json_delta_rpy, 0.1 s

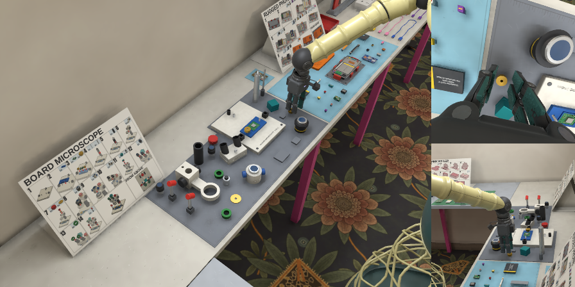R 607 -552 49, 0 0 -100, 52 86 0, 32. Camera 677 793 1204, 13 -67 -73, -98 -20 0

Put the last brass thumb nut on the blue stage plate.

{"arm": {"position": {"x": -1.0, "y": 0.1, "z": -4.7}}}
